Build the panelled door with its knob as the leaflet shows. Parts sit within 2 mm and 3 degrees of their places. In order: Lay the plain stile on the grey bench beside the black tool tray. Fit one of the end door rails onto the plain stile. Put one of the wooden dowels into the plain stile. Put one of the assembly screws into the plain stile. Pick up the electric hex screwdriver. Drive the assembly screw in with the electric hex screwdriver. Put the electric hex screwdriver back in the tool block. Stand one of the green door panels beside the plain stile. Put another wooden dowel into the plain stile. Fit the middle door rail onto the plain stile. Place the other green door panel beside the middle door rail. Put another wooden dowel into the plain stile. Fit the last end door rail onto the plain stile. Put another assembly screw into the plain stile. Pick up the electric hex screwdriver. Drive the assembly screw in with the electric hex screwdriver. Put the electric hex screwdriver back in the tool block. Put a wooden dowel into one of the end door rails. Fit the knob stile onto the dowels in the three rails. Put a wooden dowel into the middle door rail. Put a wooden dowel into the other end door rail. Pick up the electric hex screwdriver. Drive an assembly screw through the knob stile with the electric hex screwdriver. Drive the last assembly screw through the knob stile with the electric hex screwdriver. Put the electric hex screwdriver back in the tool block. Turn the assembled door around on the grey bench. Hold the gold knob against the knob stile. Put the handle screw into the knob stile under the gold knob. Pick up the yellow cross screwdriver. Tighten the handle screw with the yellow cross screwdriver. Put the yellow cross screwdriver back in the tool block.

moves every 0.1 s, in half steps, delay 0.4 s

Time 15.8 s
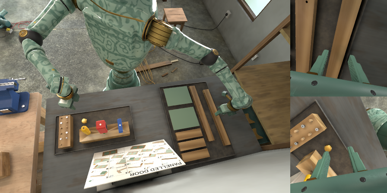C564 R430702330500600500512500599042e387645387 L653723332500600500598500520047e609652388

L500524500
L500520500
hold
L500502500
hold
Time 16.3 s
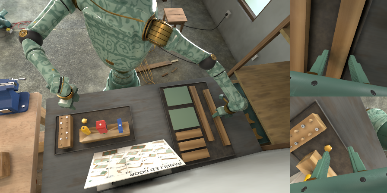C564 R430702330500600500512500599042e387645387 L654732331500600500598500519047e607656383

L499500502500500500460
L500500500500500500460
L500498500500500500460
L500498500500500500490
L500498500500500500490
L499498502500500500490
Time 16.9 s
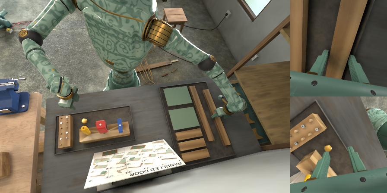C564 R430702330500600500512500599042e387645387 L654734331500600500598500519042e606657382

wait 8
R485488514500508500500
R466476528498514499500e463498525 L499494502
R448460543498522499500e445492540 L499478502
R435448555500530500500 L497458501
R426440563501536498500 L483444500501498504500
R423438566501538496500 L462438499502494507500
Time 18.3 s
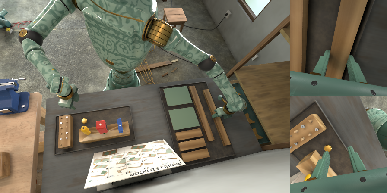C564 R429701331500600500514500599042e385645388 L654734331500600500598500519040e607657382

R423438568502538494500 L425442495502486511500e510484542
R421438567502540494500 L393450491504480518500
R420442569503542497500 L375456493507478522500
R419446571505544498500 L370458496511478523500e508472526
R420458569504544499500 L368462501512480521500e508476513
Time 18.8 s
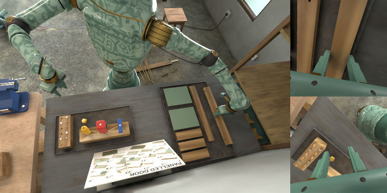C564 R413688345501600499540501592042e369640402 L650724331498600500598502521040e609653388

R421470565504542501500 L367462503514480520500e506474513
R437488552502534505500 L368462506515480518500e508470503
R457504536502522507500 L368464508517480519500e507470492
R479508518501512504500 L367466510517480519500e506472489
L369466510519480518500e505476480
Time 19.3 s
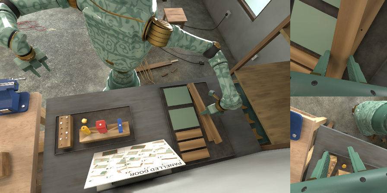C564 R392674362504600499571498570042e355634424 L619713329482598505590515540040e611647397

L368466512520480516500e503482474
L367468514522480514500e502484465
L367468516522480514500e500484458
L369470517522480514500e499482451
L369470517523478513500e495490447
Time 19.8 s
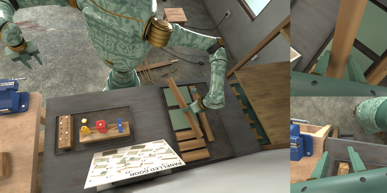C564 R382673370500600499583500556042e352633435 L585704332467593514579519559040e613639395

L369470517525478513500e493488438
L368470519525478513500e487486429
L368472519528478512500e482486421
L368472519528476510500e475490417
L370474519530474511500
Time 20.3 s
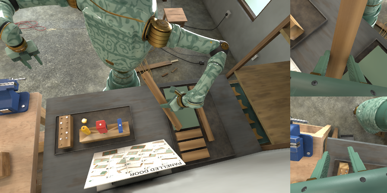C564 R382673370500600499583500556042e352633434 L551697336454585524564513576040e613635384

L370474519530474511500
L369476517531472509500
L369478517531470509500
L369478517533470510500
L369478517534468512500
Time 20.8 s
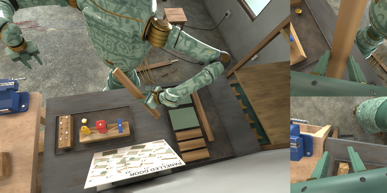C564 R382673370500600500583500556042e352633434 L516690341441574532545497589040e607631363

L367480514536466511500
L367482514538464512500
L368482512540462512500
L369484510541458515500
L369488508541456515500
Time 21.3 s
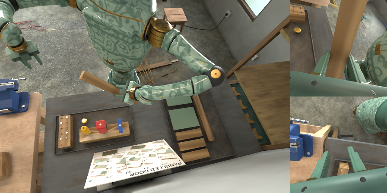C564 R382673370500600500583500556042e352633434 L482685346427558535522472593040e589627337

L373492505543454516500e377536464
L378494503545452518500
L389496501544450520500
L399498498543450522500
L409502493542450524500e409592523
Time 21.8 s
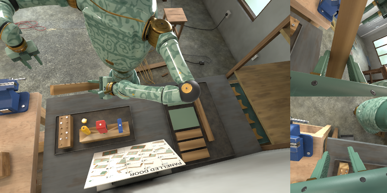C564 R382673370500600500583500556042e352633434 L447682350410537524496440580040e559628319

L418504492540450525500e414600537
L428506489537448526500e423610555
L437508486535448527500e426608569
L448510486532450529500e429592574
L458510487528454527500e435572574
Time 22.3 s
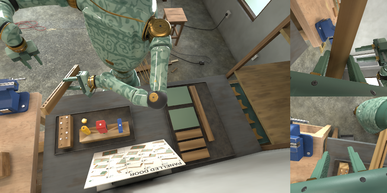C564 R382673370500600500583500556042e352633434 L418681350402516493483411543040e532649319

L472508490520464520500e449548558
L485504495510478512500
L495502496504490506500
hold
L500498500
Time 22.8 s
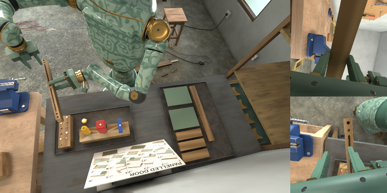C564 R382673370500600500583500556042e352633434 L402683347412502453495400506040e513673336

hold
R499502502
R499514504501498503500
R497530508
R497538508501498503500
R497536508
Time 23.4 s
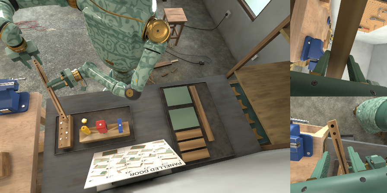C564 R382673370500600499583500556042e352633434 L400684346417500444500400500040e509677341

R499532504500498500500
R499530502
R500526500
R500520500
R502510501
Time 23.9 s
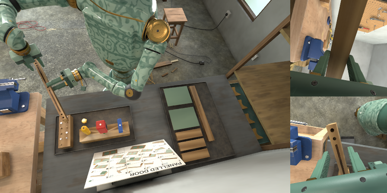C564 R382680372499600500582501557042e352636436 L399684346417500444500400500040e509677341

hold
hold
R499500502500500500460
R499500502500500500460
R500498500500500500460
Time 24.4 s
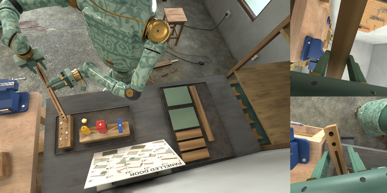C564 R381687372499600500582501558042e353639437 L400684346417500444500400500040e509677341

R502498501
hold
hold
hold
hold
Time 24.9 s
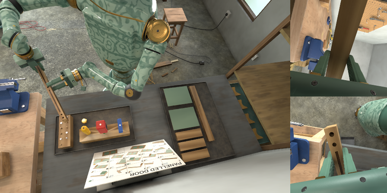C564 R381687372499600501582501558019e353639437 L400684346417500444501400500040e509677341

R502498501
hold
hold
L500498500500500500523
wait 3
L501500503
hold
L509500505
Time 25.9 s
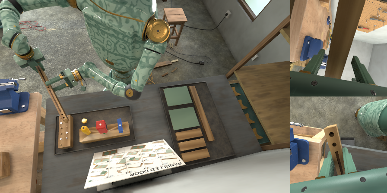C564 R381687372498600501582501558019e353639437 L399684346417500444501400500063e509677341

L521500514
L534500523
L544500531
L541498528e525512502
L529498519
L515498512
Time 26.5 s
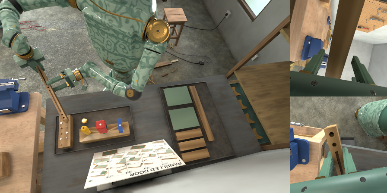C564 R381687372498600501582501558019e353639437 L401684347417500444501400500063e510678341

hold
hold
hold
hold
L522498510498498499500
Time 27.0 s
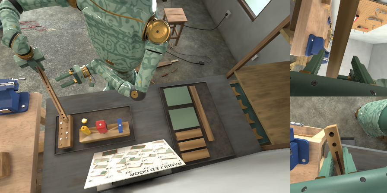C564 R381687372498600501582501558019e353639437 L410684353417500444501400500063e515681342

L543492511496494499500
L559474479489478496500
R505498498 L565452438482462491500e522508504
R513508488497494501500 L572440411479450488500e518508502
R528520476496486505500 L579436403478444484500e516512508
R550536463496476505500 L586442401480442478500
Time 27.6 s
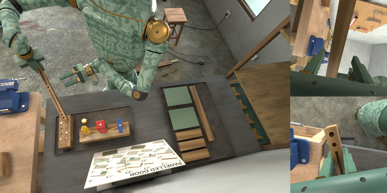C564 R381687372498600501582501558019e353639437 L416683354419499441500400502063e518682343

R566548452496468505500 L594446404487442472495
R578558449499462502500 L601454407493442466500
R585562452504456499500 L606460411499444461500
R591564458508452494500 L610470418507446456500
R595564466512450490500 L614480424513450452500
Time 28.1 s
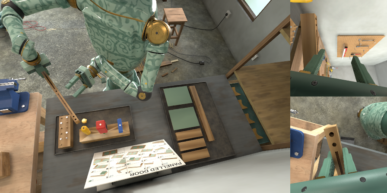C564 R389693366495600500574504567019e355642430 L436668330453496412480403515063e524685344

R599564474511452487500 L618490432520456450500
R600566481509454486500 L621498441527462448500
R601566485503456486500 L623508448534468446500e492520540
R600564487496462488500 L622516457538474448500e491518537
R591558488489470494500e553534472 L622522463544480450500e491516537
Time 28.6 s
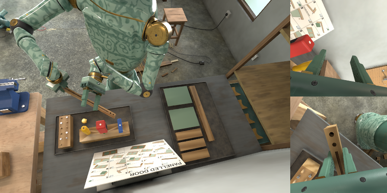C564 R411710355496600507540495592019e367650409 L464660308499510401442419493058e526692352

R578548490486476497500e545520476 L623530470547486451500e490514535
R558534493488484498500e531514484 L623536476551494452500e494512530
R536520496492490499500e519508490 L623542483555500454500e496510524
R516508497494496498500e506500496 L621546488556506456500
L620550492557510461500
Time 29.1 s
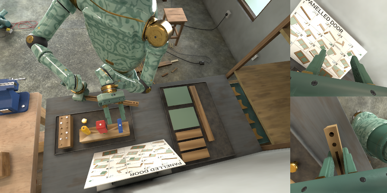C564 R436727351500600505506495600019e383660397 L496664296532535412419463455058e525697362

R501498503 L620554496557516465500
L621558501558520468500
L619560505559526472500
L616562508559530477500
L615562511558534480500
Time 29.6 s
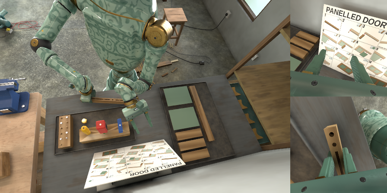C564 R442731350499600500500500600019e388662394 L527677292547558434413520455058e526699368

L614562513557538484500e570500502
L612562515553542487500
L609560516552546491500
L604558518550548497500
L601556519549550500500
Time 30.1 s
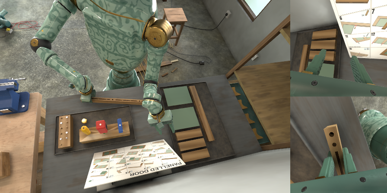C564 R442731350499600500500500600019e388662394 L558693293548577458415553500058e535700369

L598554518545552504500
L595552519542556507500
L591548520539556510500
L587544518536556513500
L581540518533554514500
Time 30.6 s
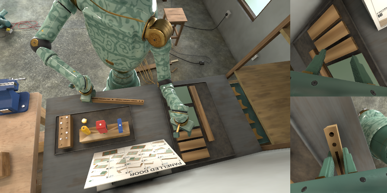C564 R442731350499600500500500600019e388662394 L586710297538590479430543558058e557698371

L572534517529550515500
L553524513521538512500
L531514507513524507500
L513506505506512502500
hold
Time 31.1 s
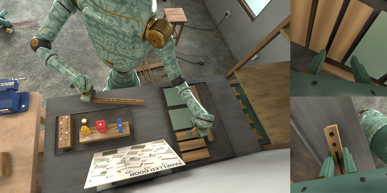C564 R442731350499600500500500600019e388662394 L609722302521598497467510594058e575690370

hold
hold
hold
R500502500
R500508500501500498500 L500498500
R500510500
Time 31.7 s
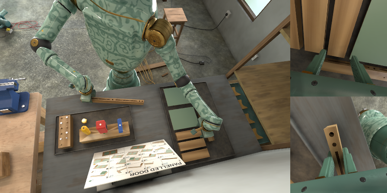C564 R442731350499600500500500600019e388662394 L615725304516599503482500598058e580685368

R500510500
R500510500500500500500
R501510503
R501508503
R500510500
R500510500
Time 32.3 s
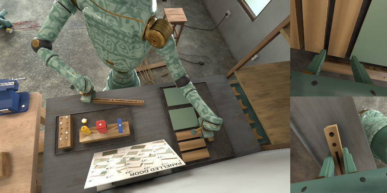C564 R442733349499600500500500600019e388663394 L615725304516599503482500598058e580685368

R500510500e501498498
hold
R500500500500500500500e501504503
hold
hold
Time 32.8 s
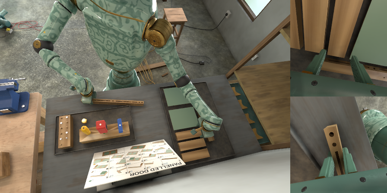C564 R442736349499600500500500600019e389664394 L615725304516599503482500598058e580685368

hold
R499500502
hold
R499500502500500500522 L498504499
L492516497500498500500
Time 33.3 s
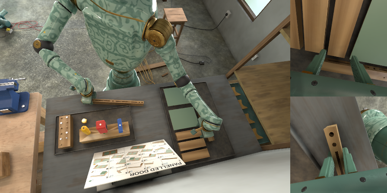C564 R442736349499600500500500600019e389664394 L615725304516599503482500598058e580685368

L491528497
R500498500 L491532497500498500500
L494532498500498500500
L498526499
L502524501
L504520501
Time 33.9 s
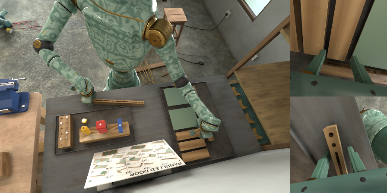C564 R442736349499600500500500600041e389664395 L614728303516599503481500598058e578686367

L504514501
L502506501
hold
L499500502
L499500502500500500460
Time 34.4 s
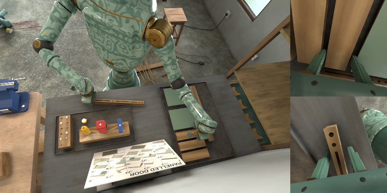C564 R442736349499600500500500600041e389664395 L614736303515599503480500598058e574688366

L499500502500500500460
L500500500500500500460
L500500500500500500490
L500500500500500500490
L500500500500500500490
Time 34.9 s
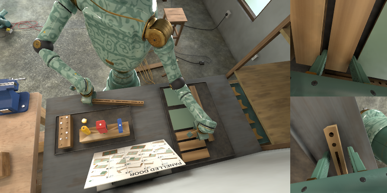C564 R442736349499600500500500600041e389664395 L614737303516599503480500598049e574688366

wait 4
R499478502 L500486500
R499458502 L501470498
R498442499500498500500 L501454498
R497434497500494500500 L501448496
R483428488494474498500 L503454497
R470426477489452494480 L505466498
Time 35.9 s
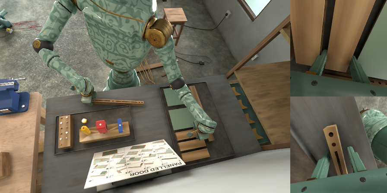C564 R442735350499600500500500600041e389664394 L614736303516599503480500598050e574688366

R459434466485440495500 L503482499
R454444458480438497500
R450456450474438501500
R449466448470438502500
R447478447466440505500
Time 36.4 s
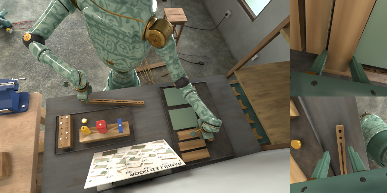C564 R439717347502600496482504598032e382653393 L615725302516599503480500598050e579685366

R449488448465442509500
R451496448466444513500
R454502452465444515500
R459510455462446518500
R461516461461446520500
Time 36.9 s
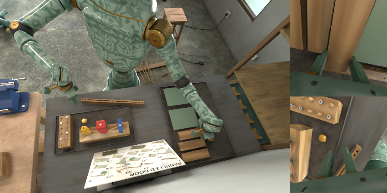C564 R426707334509597475432524570021e372644399 L615725302516599503480500598050e580684366

R466522464462448523500
R471524468461450524500
R477530475463454527500
R481530481467458526500
R487524489475468521500
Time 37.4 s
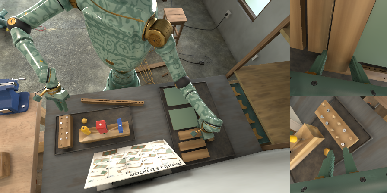C564 R414708321515586451405526518021e367646407 L615725302516599503480500598050e580684366

R491514495485480514500
R498508499492492506500
hold
hold
R500498500500500500500
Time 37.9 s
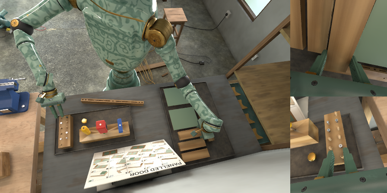C564 R408715315520573434403503474021e366651411 L615724302516599503480500598050e580684366

hold
hold
R501512498 L500498500499500502500
R501524496
R503528499
R500522500e505508498
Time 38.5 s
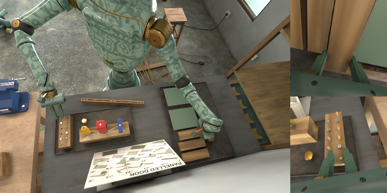C564 R408716314521571433404500470021e366652412 L615725302516599503480500598050e580684366

R499512502e501502496 L499498502
hold
hold
R500498500501500498478
hold
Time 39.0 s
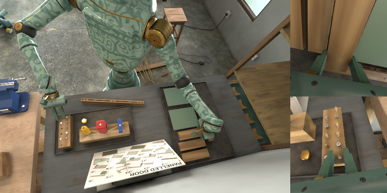C564 R408721314521571433404500470021e367655411 L615724302515599503480500598050e580684366

hold
hold
hold
hold
R499478502
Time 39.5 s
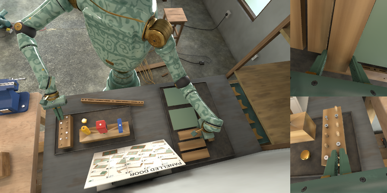C564 R408721314521571433404501470006e367655411 L615725302515599503480500598050e580684366

R501458503499500502500
R505444504499496502500
R516442510499490502500
R549448528499472502500
R584462549499454502500e489454496
R607472562498446499500
R619482566498446495500
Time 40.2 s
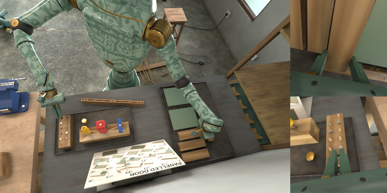C564 R409713314522571433405499469006e365651411 L615725302515599503480500598050e580684366

R625492566497450490500
R624498564496456488500
R624504562495462485500e524520475
R625506560495466485500e530526470
R626510558495470485500e537540469
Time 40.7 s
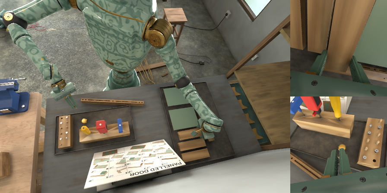C564 R433704328547569445425499434006e363642410 L615725302515599503480500598050e580684366

R623514555495472485500
R623516553494476487500
R622518550495478490500
R622520544496482492500
R620522539497486497500
